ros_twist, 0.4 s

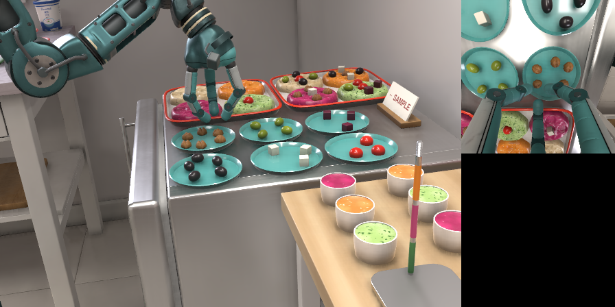R 438 185 902, 0 0 -100, -96 28 0, 25, tips 0 -21 153, 18 10 153, -18 10 152. Base. Camera 601 -752 1235, -14 90 -41, 99 11 -8

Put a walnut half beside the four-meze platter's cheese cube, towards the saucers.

twist: {linear: {x: 0.000, y: -0.002, z: -0.013}, angular: {x: 0.00, y: 0.00, z: -0.04}}
gripper: {position: 0.024}
thumb: {thumb_x: 0.000, thumb_y: 0.000, thumb_z: 0.000}
index: {index_x: 0.000, index_y: 0.000, index_z: 0.000}
middle: {middle_x: 0.000, middle_y: 0.000, middle_z: 0.000}
cmd_vel: {linear: {x: 0.000, y: 0.000}, angular: {z: 0.000}}
